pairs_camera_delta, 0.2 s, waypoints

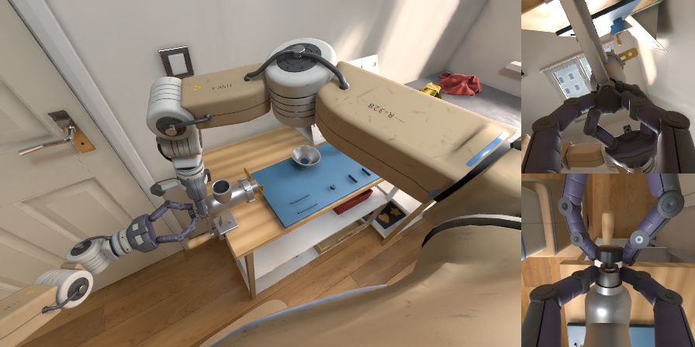R -163 96 561, -7 69 72, -47 -66 58, 17, tips 0 -16 145, 0 18 146. L -188 109 558, 88 -35 32, -45 -84 30, 23, tips 0 20 145, 0 -20 146. Base. Head -29 49. Camera 623, 0 -66 -75

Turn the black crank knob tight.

R: position x=+0 y=-1 z=-1 grip=-15 thumb thumb_x=+0 thumb_y=+23 thumb_z=-11 index index_x=+0 index_y=-34 index_z=-18 | L: position x=+0 y=-1 z=-2 rotation rx=+44.1 ry=-17.9 rz=+15.4 grip=-15 thumb thumb_x=+0 thumb_y=-24 thumb_z=-12 index index_x=+0 index_y=+36 index_z=-19 | base forward=+0 left=+1 turn_left=+0.0 | head pan=+0.3 tilt=+0.0
